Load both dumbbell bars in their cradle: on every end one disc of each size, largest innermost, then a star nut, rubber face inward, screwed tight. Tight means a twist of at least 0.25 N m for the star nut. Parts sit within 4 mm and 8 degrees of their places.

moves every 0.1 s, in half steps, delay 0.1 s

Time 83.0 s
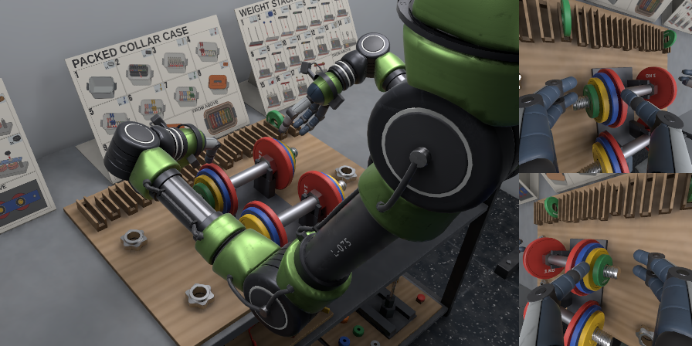C538 R526682522444583496557541571057t500472646i512546647m488545646e610655463 L475680478512583554578458547057t500528646i512454647m488454647e518655383

R493536623528516469500t500509496i500487499m500486499 L429540565474484532500t500498500i500503500m500503500
R493536623528518469500t500503500i500493500m500493500 L432544562474484532500t500498500i500511500m500511500
R492536621526518470500i500489500m500488500 L434546562474484532500i500512500m500512500
R493532608524516472500i500488500m500488500 L440542554476486530500i500512500m500512500
R495526587519512477500i500488500m500488500 L450536544481490525500i500512500m500512500
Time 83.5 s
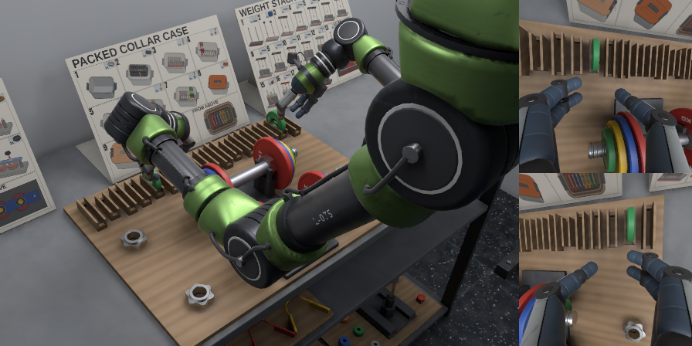C538 R524690548464592517571515569039t500480645i512536646m488536646e602646476 L459688491488592538578485561041t500521645i512463647m488463647e510646396

R497516560515508484500i500488500m500488500 L466524530487494517500t500499500i500512500m500512500
R499508531t500505499i500497500m500498500 L483512514492496512500i500512500m500512500
Rt500515494i500491497m500491497 L495504503t500490497i500506498m500506498
Rt500499500i500495500m500496500 Lt500500501i500503500m500503500
Rt500504499i500493499m500494499 Lt500496499i500504499m500504499
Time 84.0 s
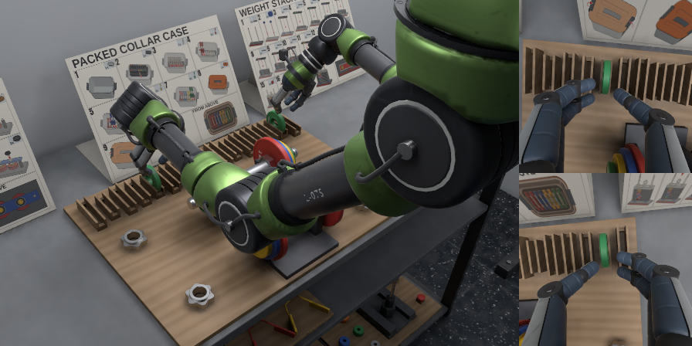C538 R524694560475593527575501566024t500482645i512523647m488523646e597640483 L452693498476593528576500565024t500519645i512478647m488478647e508640404

Rt500491503i500501501m500501501 Lt500492497i500510498m500509498
Rt500495502i500500501m500500501 Lt500503500i500502500m500501500
Li500499501m500499501
R500498498 L500498498
L498498498t500504501
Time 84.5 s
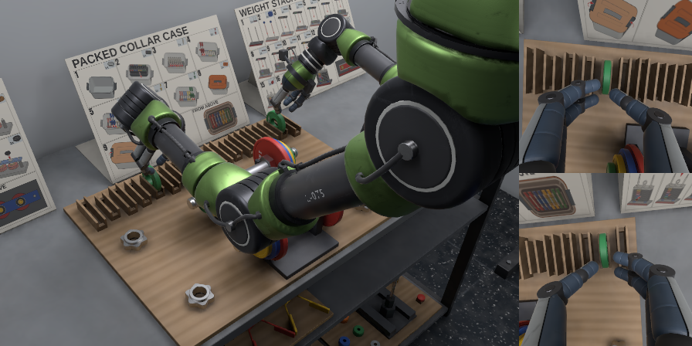C538 R524694560475593528575500566020t500481645i512519647m488519646e597640483 L452694498475593528576501565015t500516644i512484646m488483646e508640404

hold
R500498498
hold
hold
hold
R498506498502500500500 L500510500502500500500
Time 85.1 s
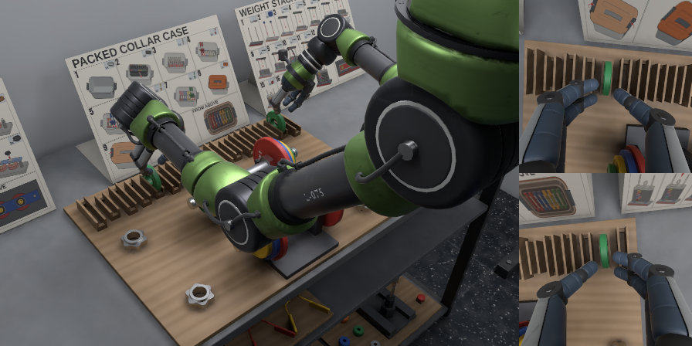C538 R523694560475593528575500566021t500481646i512518647m488519646e597639483 L451694498475593528576501565021t500520645i512482647m488482646e507640404

R494518501 L499522504
R491530506 L495534507
R490534508 L492536510
R492532508 L494532510
R495526505t500505500i500496500m500496500 L495524507t500497500i500504500m500504500
